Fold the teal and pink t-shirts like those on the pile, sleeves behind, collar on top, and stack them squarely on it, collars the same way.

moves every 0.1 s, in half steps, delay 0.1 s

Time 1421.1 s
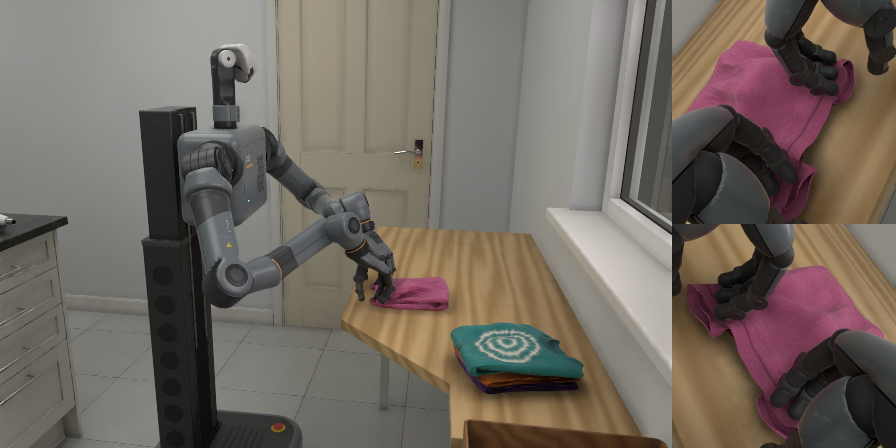C515 R524643613489599496594512531030t517524623i526570625m506570625r485570621e441608546 L529641647490599507421488560030t517476623i526430624m506430624r485429621e478599741

Lm500499501
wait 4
Ri500501500
Rm500501500
hold
hold
Lm500500499
hold
hold
hold
Ri500500501
hold
Lm500500501
hold
hold
R500504498 L500502500
R500506498 L500504500
Ri500501499 L500506500
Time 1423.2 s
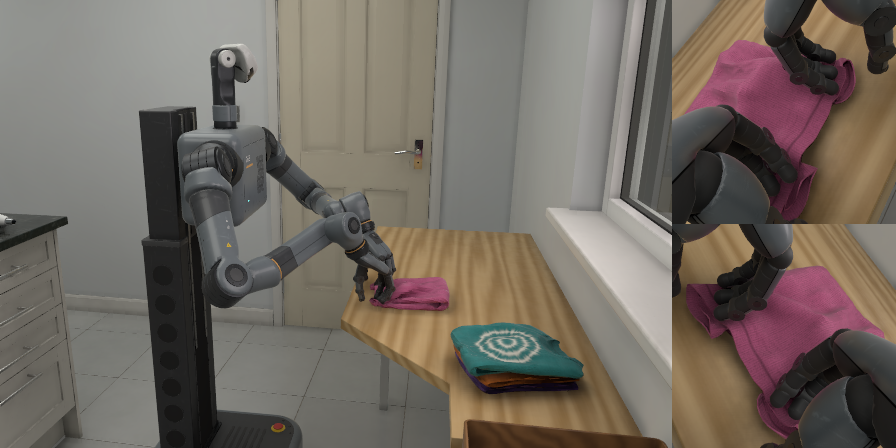C515 R524643613489599496594511531030t517523623i526570625m506570624r485570621e441608546 L529642647490599507421488560030t517476623i526430624m506430625r485429621e478599741

hold
R500506500 L500504500
R500506500 L500506500
R498506498
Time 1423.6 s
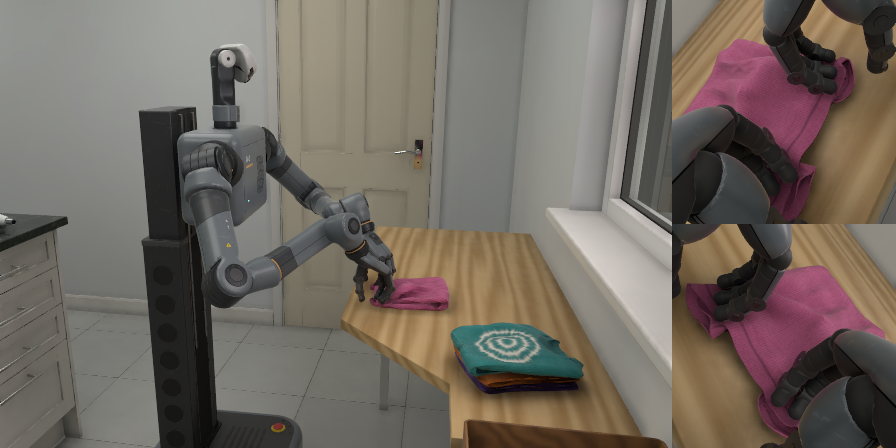C515 R524643613489599496594511531030t517523623i526570624m506570624r485570621e441608546 L529642647490599507421488560030t517476623i526430624m506430625r485429621e478599741

hold
R500506500i500500501m500500501 L498506500m500499500
Li500500501
Lr500501500
R500508498 L500506502
hold
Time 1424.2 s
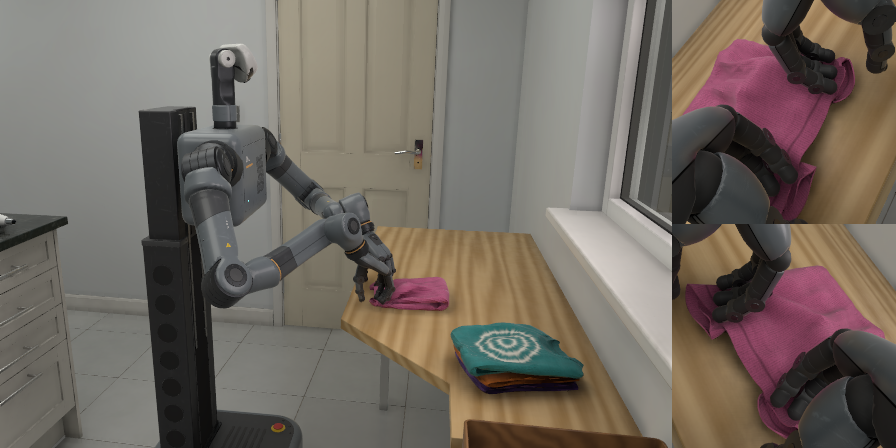C515 R524643613490599496594511531030t517523623i526570625m506570625r485570621e441608546 L529642647491599507421489560029t517476623i526431625m506430624r485430621e478599741

Rm500501500 Li500499500r500500499
hold
Ri500501500
Lr500499500
R498504498m500501500 L500504500i500498500m500499501
R500496498 L500496500r500500501
R502488498 L500486500
R502478500500500502500 L502476502m500499500
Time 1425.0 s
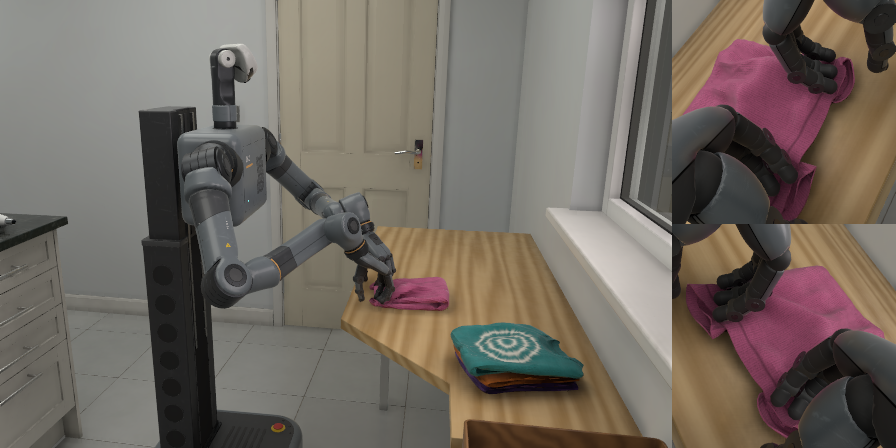C515 R524643613489599496594511531030t517523623i526570625m506570625r485570621e441608546 L529642647490599507421488560030t517477623i526430625m506430625r485430621e478599741

R504470499500500502500 L504470499i500501500
R506466497 L506468499502500500500m500500499
R508466497499502504500 L508466499502500502500m500501500
R510466496499504504500 L510464500
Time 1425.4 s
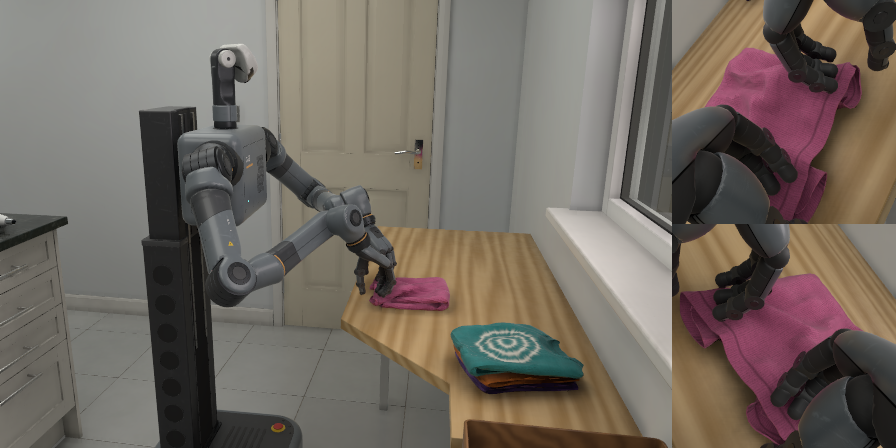C515 R524637612488599496594512531031t517523623i526571625m506571625r485570621e443607546 L529636647490599507421488560030t517477623i526430625m506429625r485430621e480598741

R511466496499504504500 L510466500502500502500
R513466496499506504500i500499500 L514466500503498504500
R515468493499508504500 L518466499503498504500
R517474491499508504500 L520470501505500505500
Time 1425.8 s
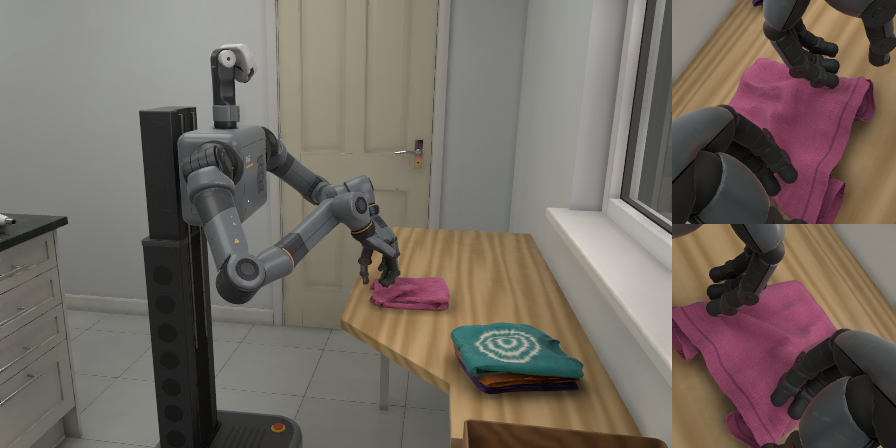C515 R527629611485599495595516528031t517523623i526570625m506571625r485570621e449605547 L532628647488599509421485559030t517477623i526430625m506430625r485430621e484595740

R519476491499510504500 L520472501505500505500
R517480493499510506500 L520476501503498504500
R515482495499508506500 L518480501503498504500
R513486494499506504500 L514484500503500504500
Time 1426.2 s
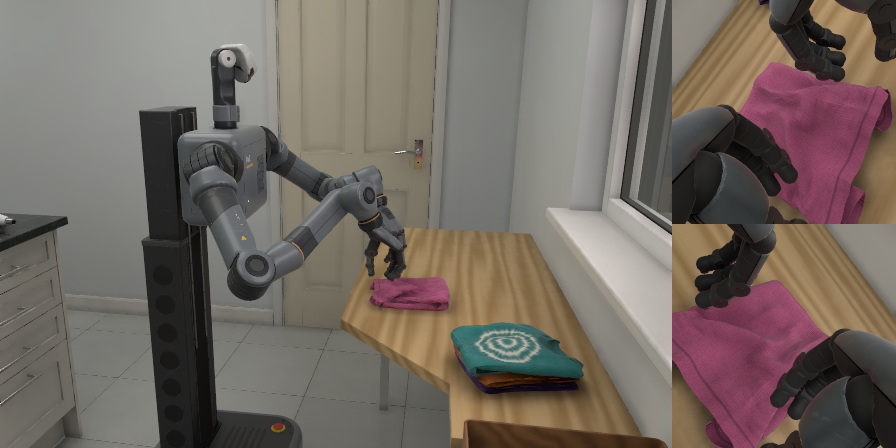C515 R530624610481598496596520521030t517523623i526570625m506571625r485570621e455604548 L536622647485598511421481558030t517477623i526430625m506430625r485430621e489592737

R509490494498506502500 L510490498503500504500
L504496499
hold
hold
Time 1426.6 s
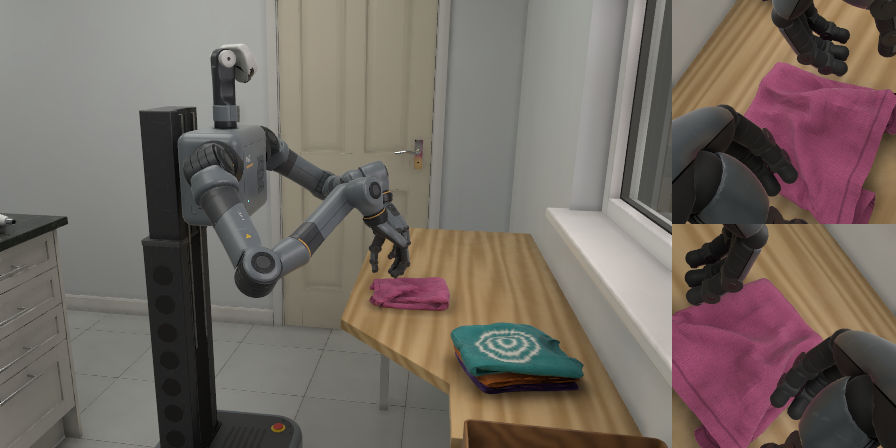C515 R532622609478597496596522517030t517523623i526570625m506571625r485570621e458603549 L538620647482598513421478557030t517477623i526430625m506430625r485430621e491591735

hold
hold
R500502500 L502500500
hold
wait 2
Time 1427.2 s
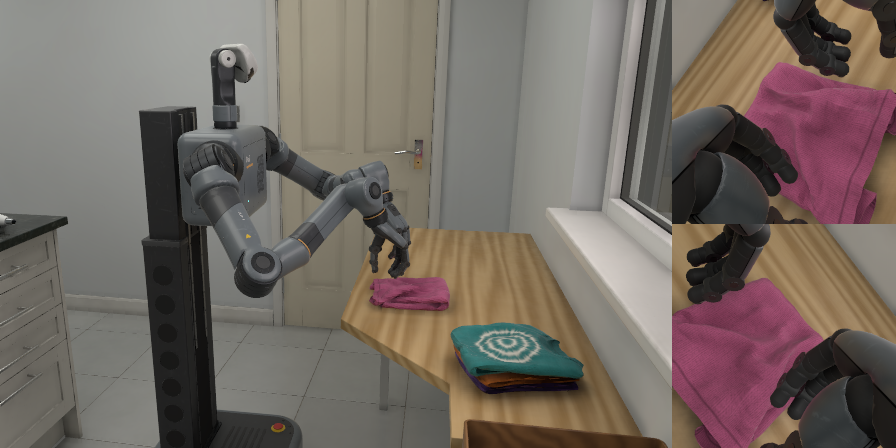C515 R532622609478598496596522517030t517523623i526570625m506571625r485570621e457603549 L539620647482598513421478557030t517477623i526430625m506430625r485430621e491591735

B503500500
B514500500
B529500500
B542500501
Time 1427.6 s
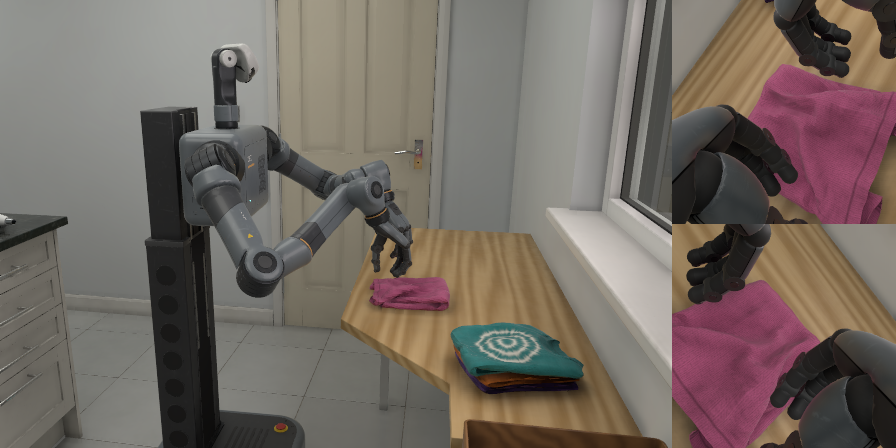C515 R535621608479598496596522517030t517523623i526570625m506571625r485570621e460603549 L541619647483598513421479557030t517477623i526430625m506430625r485430621e494591735

B551500501
B554500501
B552500500
L496498501 B544500500
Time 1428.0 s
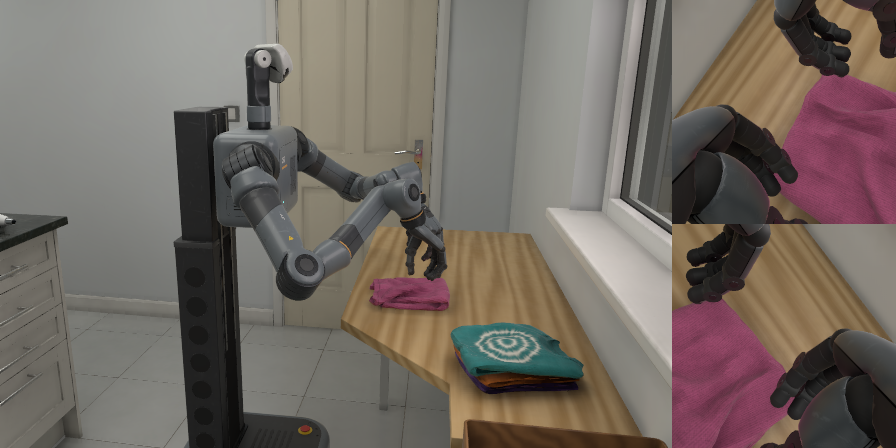C515 R559622605478597496596522517030t517523623i526570625m506571625r485570621e480603546 L565620644482598513421478557030t517477623i526430625m506430625r485430621e514591732

B531500500
B515500500
hold
hold
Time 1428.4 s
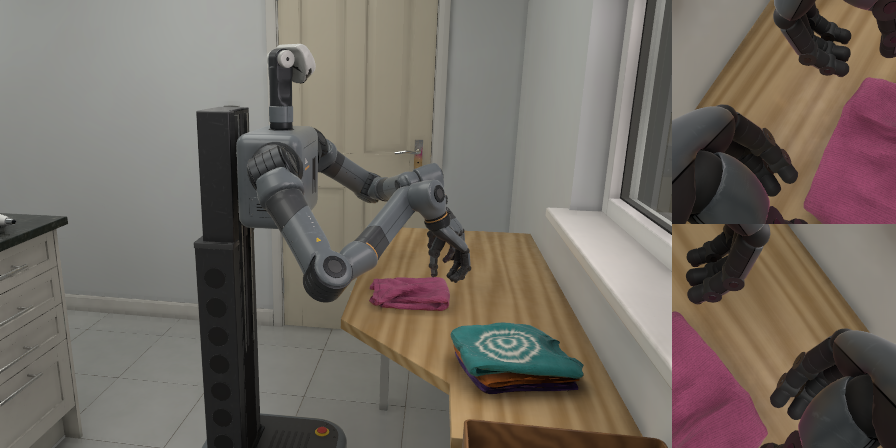C515 R571623603478597496596523517030t517523623i526570625m506571625r485570621e495603544 L577620642482597513421478557030t517477623i526430625m506430625r485430621e528591730

hold
hold
hold
hold
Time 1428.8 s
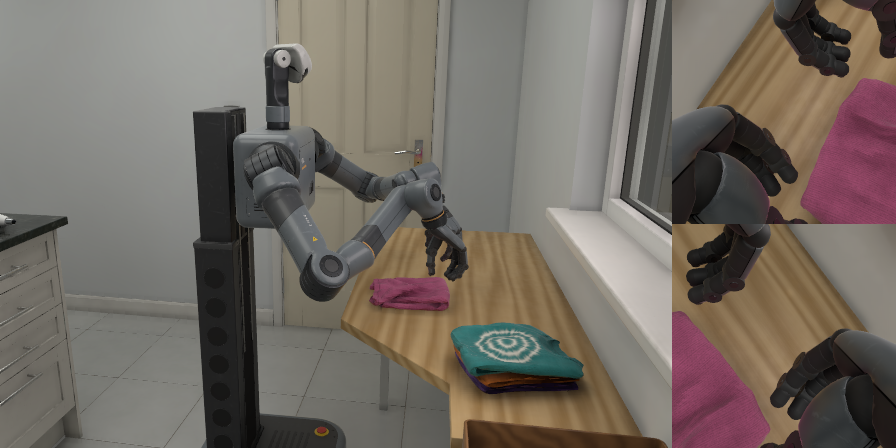C515 R569622604478598496596522517030t517523623i526570625m506571625r485570621e494603544 L575620642482598513421478557030t517477623i526430625m506430625r485430621e528591730

hold
hold
hold
R501502496500498500500 L504504499500496502500
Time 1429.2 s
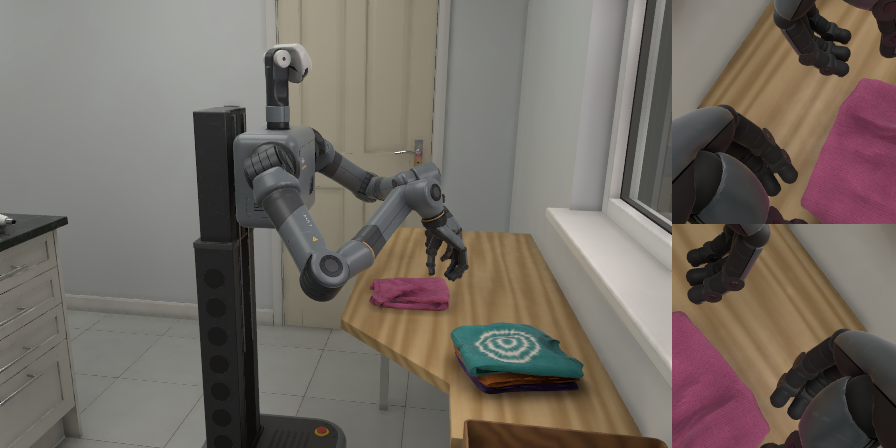C515 R569622604478598496596522517030t517523623i526570625m506571625r485570621e494603544 L575620642482598513421478557030t517477623i526430625m506430625r485430621e528591730

R503502491500496500500 L506506497502494502500
R502500487500494502500 L507506495503492504500
R502502486500492502500 L507506495503488504500
R503502483500492500500 L509510494503486506500
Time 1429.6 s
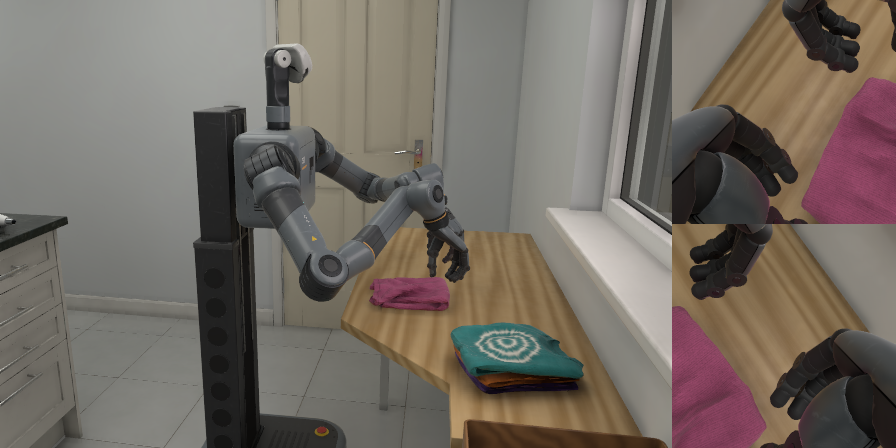C515 R570622602478597495595523521030t517523623i526570625m506571625r485570621e494602543 L577621641480597513418476553030t517477623i526430625m506430625r485430621e529591728

R503502481500490500500 L511510494503486506500
R504502479498490502500 L513510494503484506500
R504504479498490502500 L513512494505484505500
R504504479500488502500 L515514493505484505500
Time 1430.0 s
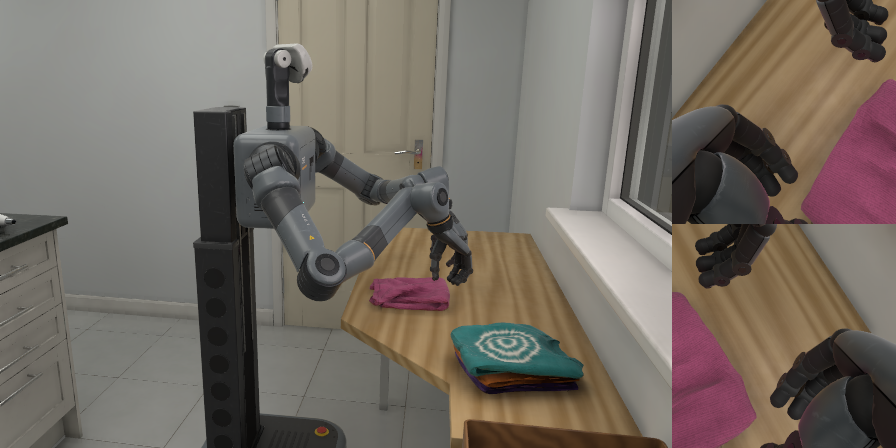C515 R570623597477597493593524527030t517523623i526570625m506571625r485570621e493601541 L579623640474596512414471542030t517477623i526430625m506430625r485430621e531592725

R502504479500488502500 L515512493503482506500
R502502479500490502500 L513510494501484506500
R502502479498490500500 L511510496503486506500
R503502483498492500500 L510510496503486506500
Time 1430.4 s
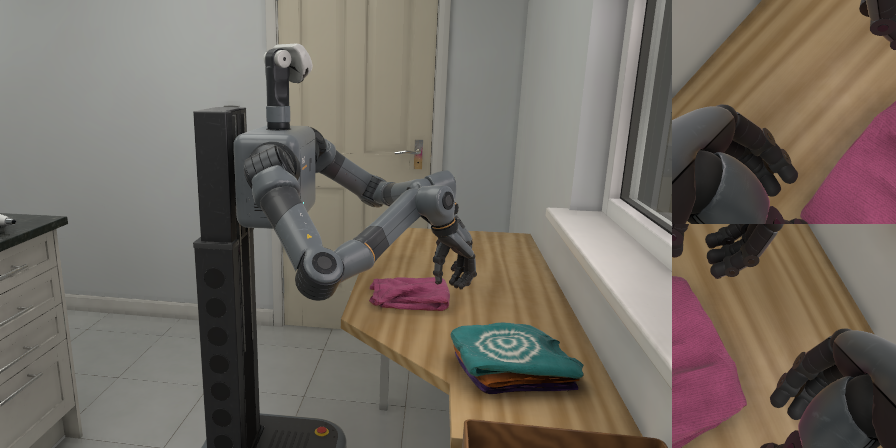C515 R571624593477597491590525535030t517523623i526570625m506571625r485570621e492599539 L582626639468594511411466531030t517477623i526430625m506430625r485430621e533592720

R504502485500492502500 L510510496501488506500
R502502487500494502500 L508508497501490504500
R502502489500496500500 L506504497500492502500
L504502497
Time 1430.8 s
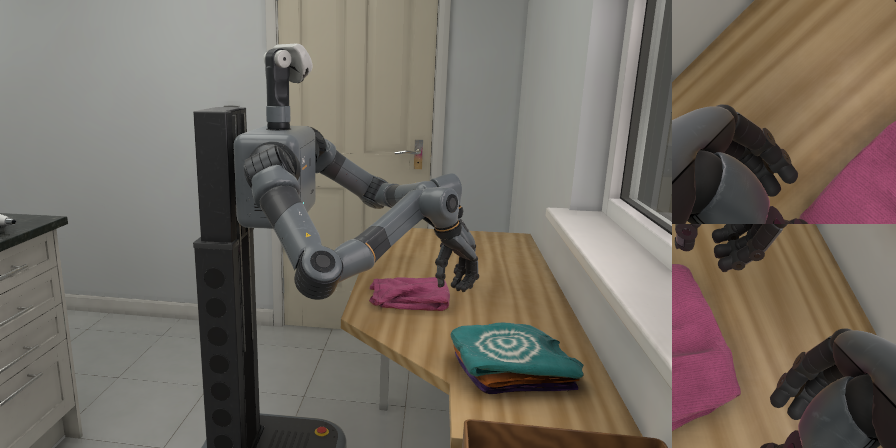C515 R572624590476597489588526540030t517523623i526570625m506571625r485570621e491598537 L584627638464593509410463522030t517477623i526430625m506430625r485430621e534593717

R500500498500498500500 L502500500500498500500
hold
L498500500
hold
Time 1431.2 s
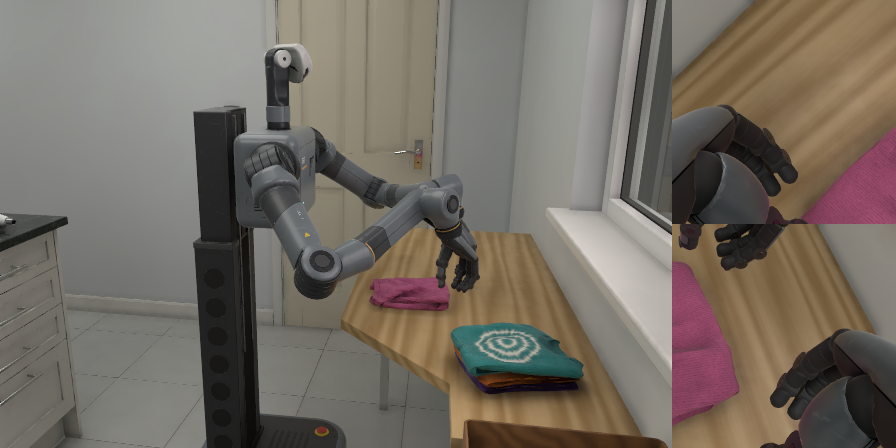C515 R572624589477597489587526541030t517523623i526570625m506571625r485570621e491598537 L584628638464593508410463521030t517477623i526430625m506430625r485430621e534593716

L496504503
L494508503500498498500
L494510503500496498500
L495508505500496498500
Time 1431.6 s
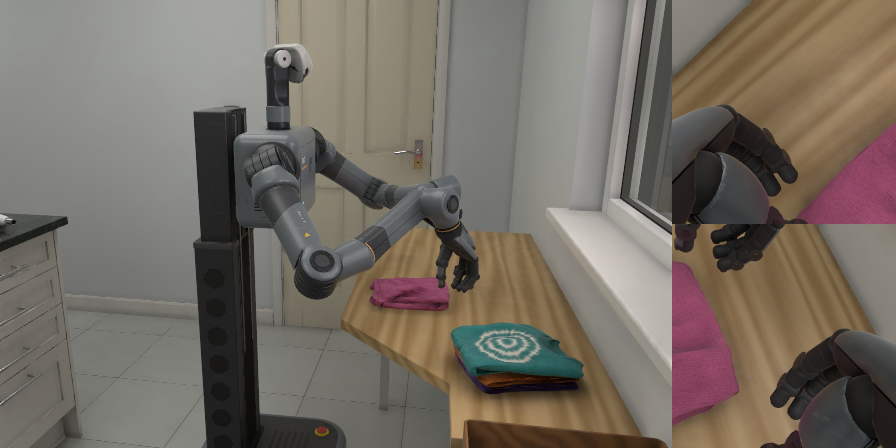C515 R572624589477597489588526541030t517523623i526570625m506571625r485570621e491598537 L583629638464593508409463520030t517477623i526430625m506430625r485430621e533593717

L495508505500496498500
L494510503
L496510503500498498500
L496510503500498498500
